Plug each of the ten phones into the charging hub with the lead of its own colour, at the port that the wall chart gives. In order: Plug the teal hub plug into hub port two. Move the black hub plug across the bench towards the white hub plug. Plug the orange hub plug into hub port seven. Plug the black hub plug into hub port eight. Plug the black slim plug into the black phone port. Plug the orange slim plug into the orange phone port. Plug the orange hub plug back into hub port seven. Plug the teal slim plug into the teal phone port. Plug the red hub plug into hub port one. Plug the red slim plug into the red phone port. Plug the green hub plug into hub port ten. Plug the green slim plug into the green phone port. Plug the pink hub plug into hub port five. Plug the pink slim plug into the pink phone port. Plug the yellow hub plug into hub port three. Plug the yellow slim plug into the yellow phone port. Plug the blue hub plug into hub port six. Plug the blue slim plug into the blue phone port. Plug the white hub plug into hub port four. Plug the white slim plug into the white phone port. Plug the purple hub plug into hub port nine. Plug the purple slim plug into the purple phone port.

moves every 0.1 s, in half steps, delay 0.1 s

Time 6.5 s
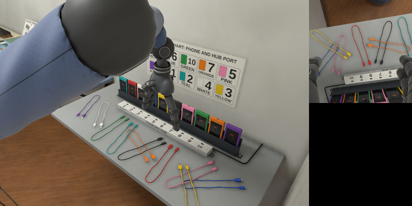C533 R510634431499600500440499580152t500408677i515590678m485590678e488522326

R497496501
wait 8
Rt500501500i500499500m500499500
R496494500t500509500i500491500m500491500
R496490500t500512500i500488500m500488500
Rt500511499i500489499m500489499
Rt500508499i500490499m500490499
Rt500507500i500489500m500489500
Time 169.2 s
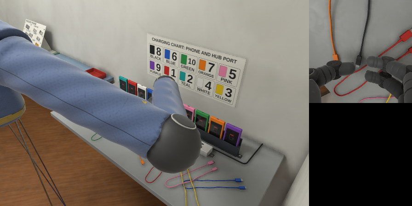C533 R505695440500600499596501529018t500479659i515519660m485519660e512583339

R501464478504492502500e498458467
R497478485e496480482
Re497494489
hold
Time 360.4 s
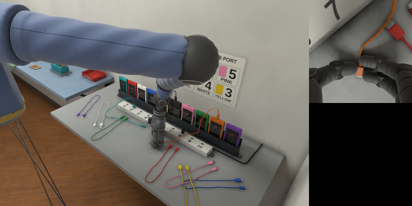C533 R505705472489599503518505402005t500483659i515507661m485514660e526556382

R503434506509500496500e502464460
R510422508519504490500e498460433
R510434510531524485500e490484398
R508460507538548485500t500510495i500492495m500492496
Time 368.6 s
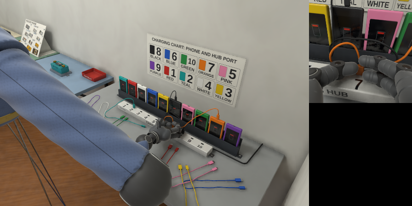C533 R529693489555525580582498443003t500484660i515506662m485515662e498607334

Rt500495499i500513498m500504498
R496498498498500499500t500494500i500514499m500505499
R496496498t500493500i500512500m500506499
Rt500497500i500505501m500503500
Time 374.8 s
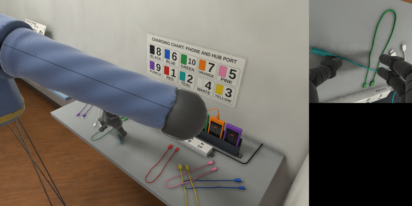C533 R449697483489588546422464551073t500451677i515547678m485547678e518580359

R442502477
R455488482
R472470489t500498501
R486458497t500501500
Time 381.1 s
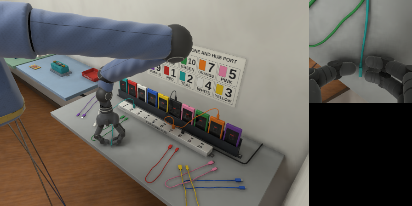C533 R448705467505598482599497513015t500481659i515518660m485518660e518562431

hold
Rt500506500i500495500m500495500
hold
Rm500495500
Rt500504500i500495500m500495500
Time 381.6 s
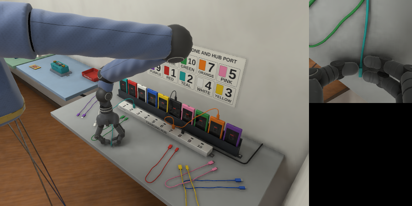C533 R448705467505598482599497513006t500486659i515514660m485515660e518562431

Rt500503500i500495500m500495500
Rt500503500i500495500m500495500
Rt500498500i500495500m500501500
Ri500495500
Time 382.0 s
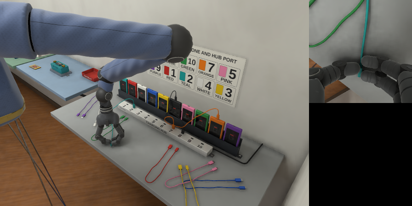C533 R449705467505598482599497513000t500488659i515510661m485511661e518562431

Ri500494499m500501499
Rt500501499i500497499m500499499
Rt500504498i500498498m500496498
hold
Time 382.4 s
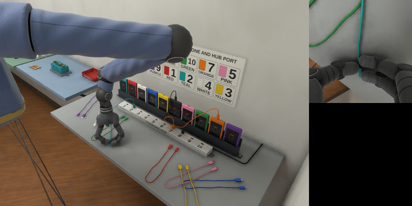C533 R449705467505598482599497513001t500486659i515506660m485512660e518562431

Rm500497499
hold
hold
hold
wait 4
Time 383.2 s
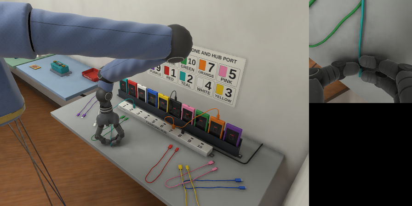C533 R449705467505598482599497513000t500487658i515507660m485512660e518562431

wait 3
R497496501
R497494501
R497492501m500497499
Rt500504498
Ri500497498m500496498
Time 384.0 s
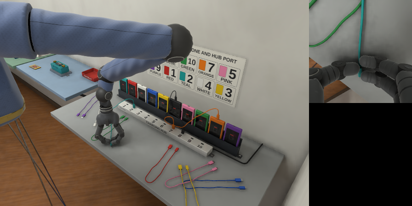C533 R449705467505598482599497513000t500487658i515507660m485511660e518561431

Rt500505498
Rt500505497i500496498
Rt500506497m500495498
Ri500495497
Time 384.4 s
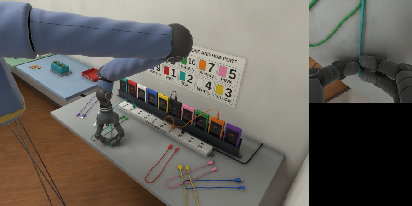C533 R449704467505598482599497513000t500487659i515507660m485511660e518561431

Rt500506497i500494497
Rt500507496m500494497
Ri500493496
Rt500508496m500493497
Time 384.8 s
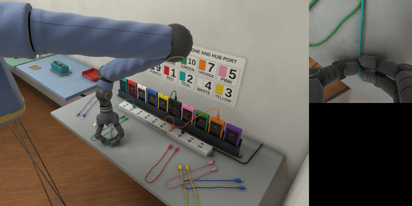C533 R449704467505598482599497513000t500488658i515507661m485510660e518561431

Rt500508495m500493496
Rt500509495i500492495m500492496
R498496499
R497482501t500510494i500491495e505484496
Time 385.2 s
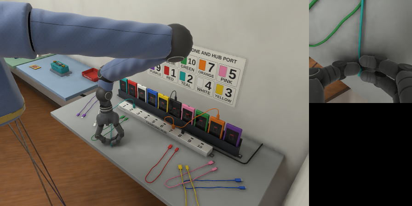C533 R449704467505598482599497513000t500488658i515507661m485511660e518561431

R498464508500502500500m500491495e505470498
R500438530502504501500t500511494e506452501
R505416553504510502500i500490494
R507410570510534508500
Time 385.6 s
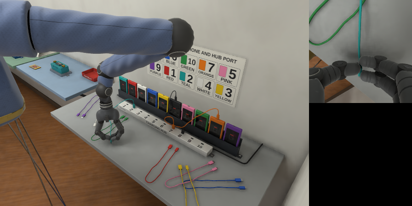C533 R449698469505598483599497512000t500488659i515507661m485511661e519556432

R510416577517562514500t500511493m500490494
R511432570522578519500
R510444565520584522500e527496389
R508454559517586528500e520512390
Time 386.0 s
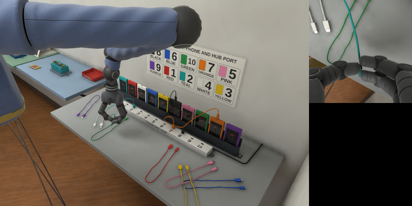C533 R451681484492600494597506475000t500489659i515507661m485511661e523547420

R507458558512586532500e515520394
R506462556507586536500
R505464553504586539500
R504468550499586543500
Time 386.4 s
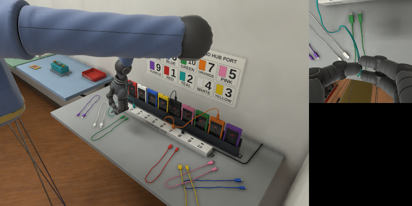C533 R452672497473596512561527426000t500489659i515507661m485511661e526550401

R505470549497584546500
R505472549493580549500e495546431
R505474549489578553500e493542442
R502474549482576557500
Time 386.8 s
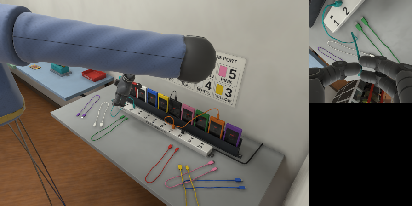C533 R454665508457585530499533405000t500489659i515507661m485511661e526558386

R502476549479574559500
R499476547478570561500
R502478547474566563500
R503478545470564566500
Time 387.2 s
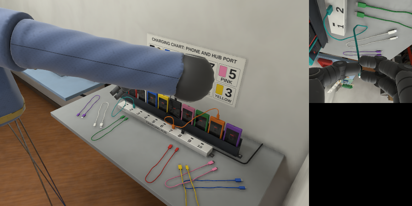C533 R454660519444570544442505418000t500489659i515507661m485511661e524568378

R500478546469560568500e485556482
R499480547466556570500e484554487
R497480546463552571500
R499480547459548574500
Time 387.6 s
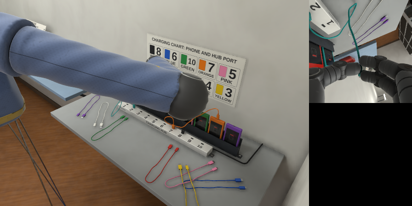C533 R455655529436553555423455454000t500489659i515507661m485511661e521579375

R499480547457546574500
R498480549454542575500
R496482548451538576500e475564512
R496482548450536578500e473562515
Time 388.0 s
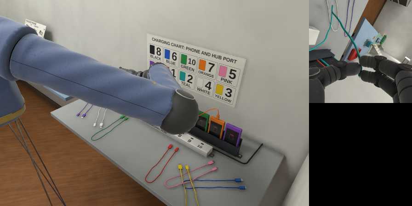C533 R455651539431537563451413498000t500489659i515507661m485511661e517592376

R495480550448534578500
R495482550444530576500
R494482552442526576500
R496484553438526575500e473552536
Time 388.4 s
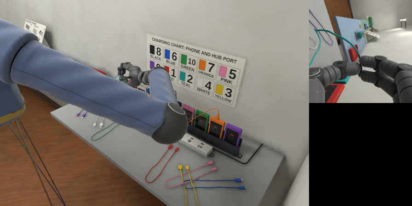C533 R455647549430523568508408540000t500489659i515507661m485511661e511605381

R495486554433526572500
R493484558430524569500
R490488563430524564500
R491498575438522555500e477526574
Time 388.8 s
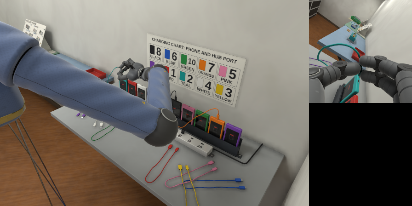C533 R455644561431520570556453568000t500489659i515507661m485511661e506615390

R488512585449520543500e479518584
R490532572469512524500
R494550549
R497546521
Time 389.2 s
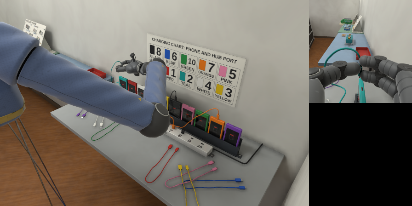C533 R453647577433524570572500569000t500489659i515507661m485511661e501619406

R496532507
R497514501
hold
R497498501
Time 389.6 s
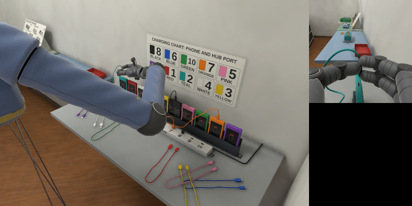C533 R453655580433524570573500569000t500489659i515507661m485511661e499622409

hold
hold
hold
R499502497502500501500
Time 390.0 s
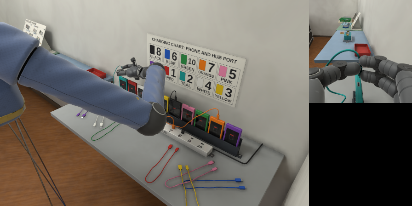C533 R453655580433524570573500569000t500489659i515507661m485511661e499622410

R499506497504498502500
R499510497504496502500
R498510499503496504500
R500512500
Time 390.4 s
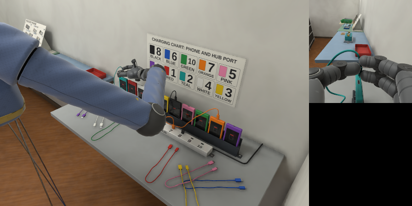C533 R454657580432522570571500570000t500489659i515507661m485511661e498622410

R499510497502500501500
R497508496502500501500
R496510498
R497508501
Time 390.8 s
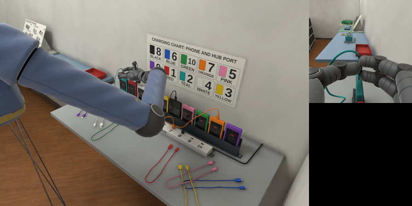C533 R454659579431520570571500570000t500489659i515507661m485511661e497623410

hold
R497500501
hold
hold
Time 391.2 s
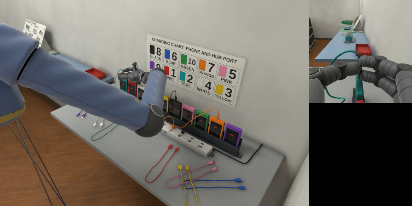C533 R454660579431520570571500570000t500489659i515507661m485511661e497624410

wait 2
R496502500500498500500
R495504502
R497498501500500500500
R496498498
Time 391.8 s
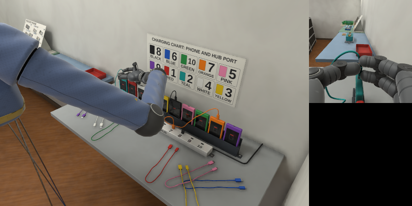C533 R454660580431520569571500571000t500489659i515507661m485511661e497624411

hold
hold
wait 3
R498504499t500517489i500485491m500485491
R498512499t500521485i500482488m500481488
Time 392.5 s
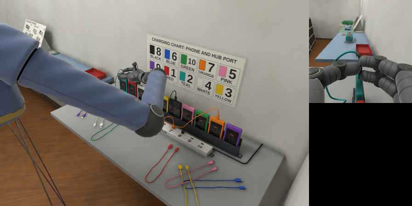C533 R454660579431520569571500571000t500489659i515507661m485511661e497624410

R496518498
R496522500t500521484i500483488
R496522503497500501500i500483489m500480487
R498520504494500503500
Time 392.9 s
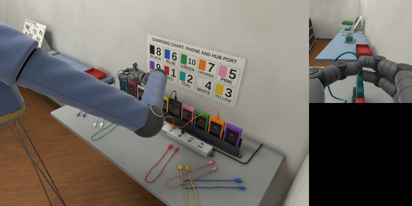C533 R455661579431519570571500571000t500489659i515504658m485511661e497624410

R495520502495500497500
R491518500501500487500
R490518497502500483500
R490516497
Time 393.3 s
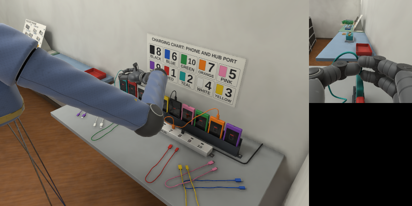C533 R455661579431521569571499571000t500489659i515504658m485511662e497623410

hold
hold
hold
R492512502t500520485i500485492m500481487
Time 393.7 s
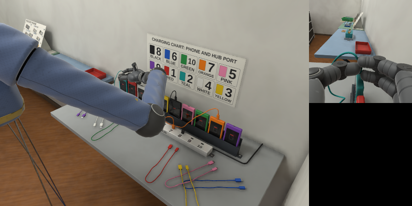C533 R455661578432523570571495571000t500489659i515504658m485511662e498623410

R492508502t500517488i500487494m500483489
R492506502t500516489i500489495m500485490
R493502501t500514490i500490495m500486491
R493500501t500513491i500491496m500487492
R493498501t500513492
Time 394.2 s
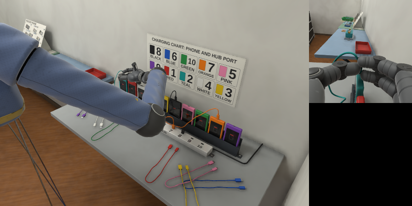C533 R455661578432524569571495571000t500489659i515504658m485511662e498623409

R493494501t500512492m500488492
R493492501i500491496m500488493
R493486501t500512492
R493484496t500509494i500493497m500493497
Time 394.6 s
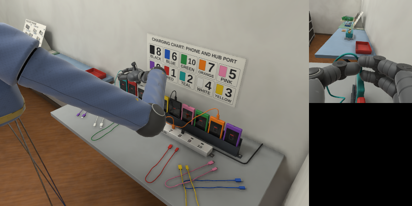C533 R454660578432524569571495571000t500490658i515504659m485507659e498623409

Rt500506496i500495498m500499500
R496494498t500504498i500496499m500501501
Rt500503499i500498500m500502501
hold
